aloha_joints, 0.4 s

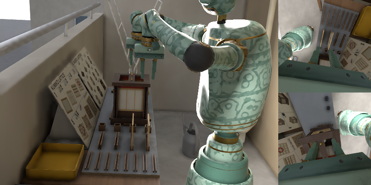R joints 110 29 -87 104 -119 118 124, 458 -99 1046, 0 -1 -100, -100 -3 0, 46. L joints 112 62 -81 122 153 -130 22, 401 271 1080, 1 -1 -100, 100 4 1, 30. Torso joints 286. Base. Camera 397 1537 1415, 3 -95 -31, -100 -4 4
[1.959, 1.086, -1.406, 2.128, 2.679, -2.277, 0.377, 0.28, 1.925, 0.509, -1.524, 1.821, -2.070, 2.057, 2.168, 0.42, 0.286, 0.000, 0.000, 0.000]

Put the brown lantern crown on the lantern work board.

[1.959, 1.086, -1.405, 2.128, 2.679, -2.276, 0.377, 0.28, 1.907, 0.293, -1.529, 1.621, -2.086, 2.033, 2.193, 0.42, 0.286, 0.000, 0.000, 0.000]
